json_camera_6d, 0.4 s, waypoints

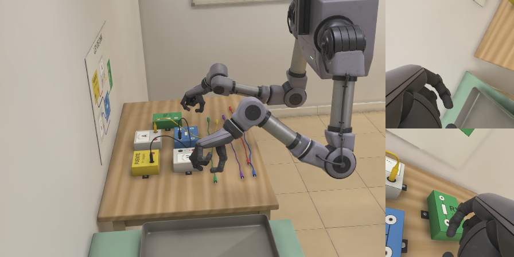R 1 -73 2119, -3 88 48, -87 -26 42, 10, tips 15 29 108, 22 64 110, 5 43 74, -11 40 66, -27 38 59. L 37 128 1403, -14 99 4, 98 15 -16, 10, tips 15 -29 108, 22 -64 109, 5 -44 74, -11 -40 66, -27 -38 59. Base. Camera 918, -6 -90 -42
{"right": {"position": [0.001, -0.073, 2.119], "rotation": [-0.491, 0.405, -0.771, -0.870, -0.263, 0.416], "gripper": 0.010, "thumb": [0.015, 0.029, 0.108], "index": [0.022, 0.064, 0.110], "middle": [0.005, 0.043, 0.074], "ring": [-0.011, 0.040, 0.066], "little": [-0.027, 0.038, 0.059]}, "left": {"position": [0.037, 0.128, 1.403], "rotation": [0.163, -0.018, 0.986, 0.976, 0.147, -0.159], "gripper": 0.010, "thumb": [0.015, -0.029, 0.108], "index": [0.022, -0.064, 0.109], "middle": [0.005, -0.044, 0.074], "ring": [-0.011, -0.040, 0.066], "little": [-0.027, -0.038, 0.059]}, "base": [0.000, 0.000, 0.000]}

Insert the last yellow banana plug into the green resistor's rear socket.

{"right": {"position": [0.100, -0.087, 2.162], "rotation": [-0.305, 0.776, -0.553, -0.952, -0.223, 0.212], "gripper": 0.010, "thumb": [0.015, 0.029, 0.108], "index": [0.023, 0.065, 0.110], "middle": [0.005, 0.043, 0.075], "ring": [-0.012, 0.040, 0.066], "little": [-0.027, 0.038, 0.060]}, "left": {"position": [0.037, 0.128, 1.404], "rotation": [0.163, -0.017, 0.986, 0.976, 0.147, -0.159], "gripper": 0.011, "thumb": [0.014, -0.028, 0.108], "index": [0.023, -0.065, 0.109], "middle": [0.005, -0.044, 0.074], "ring": [-0.012, -0.040, 0.065], "little": [-0.027, -0.038, 0.059]}, "base": [0.000, 0.000, 0.000]}
